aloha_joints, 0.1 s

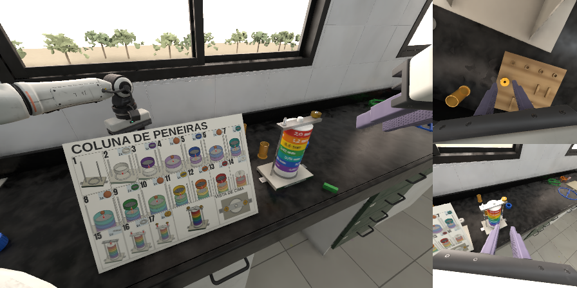R joints 129 41 -93 117 -98 77 68, 510 -103 1228, 73 16 -67, 21 -98 0, 30. L joints 115 66 -122 75 -78 84 -98, 480 510 966, -1 0 -100, -97 24 1, 42. Torso joints 377. Base. Head 25 34. Camera 150 38 1364, 75 35 -57, 43 -90 0
[2.010, 1.154, -2.131, 1.307, -1.364, 1.474, -1.719, 0.33, 2.244, 0.717, -1.617, 2.046, -1.704, 1.339, 1.191, 0.23, 0.377, 0.000, 0.000, 0.000, 0.441, 0.601]

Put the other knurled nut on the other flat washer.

[1.985, 1.166, -2.122, 1.308, -1.367, 1.454, -1.698, 0.33, 2.244, 0.718, -1.618, 2.047, -1.705, 1.339, 1.192, 0.23, 0.377, 0.000, 0.000, 0.000, 0.439, 0.600]
